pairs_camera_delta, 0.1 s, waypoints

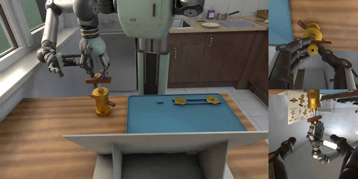R -305 -104 785, 76 33 -55, 64 -43 63, 80, tips 0 -50 145, 23 102 129, 0 48 147, -23 102 129. L -146 -63 665, 3 83 56, -100 2 2, 23, tips 0 20 145, 23 -13 145, 0 -21 147, -23 -14 146. Base. Camera 505, -3 -84 -55

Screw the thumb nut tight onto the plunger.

R: position x=+0 y=+0 z=+1 grip=+1 thumb thumb_x=+0 thumb_y=+0 thumb_z=+0 index index_x=+0 index_y=-1 index_z=+1 middle middle_x=+0 middle_y=+0 middle_z=+0 ring ring_x=+0 ring_y=-1 ring_z=+1 | L: position x=+0 y=+0 z=+1 rotation rx=+1.2 ry=+32.7 rz=+22.3 grip=-16 thumb thumb_x=+0 thumb_y=-6 thumb_z=-2 index index_x=+0 index_y=+0 index_z=+0 middle middle_x=+0 middle_y=+8 middle_z=-2 ring ring_x=+0 ring_y=+0 ring_z=+0 | base forward=+0 left=+0 turn_left=+0.0
